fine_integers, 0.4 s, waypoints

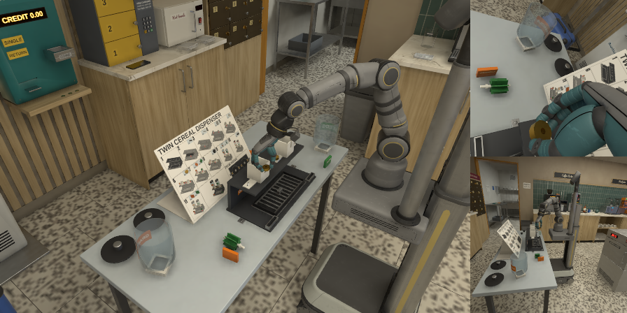R 353 367 249, -19 -7 -98, 76 62 -19, 17, tips 12 24 104, 20 54 106, 5 53 105. Base. Camera -76 1111 887, 49 -66 -57, -81 -59 -1
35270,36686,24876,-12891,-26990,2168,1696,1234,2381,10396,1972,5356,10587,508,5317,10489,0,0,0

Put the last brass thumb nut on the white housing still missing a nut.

41844,37140,23854,-9537,-29727,-96,240,1410,3665,10008,1844,4521,10343,500,4796,10367,1,-8,-1
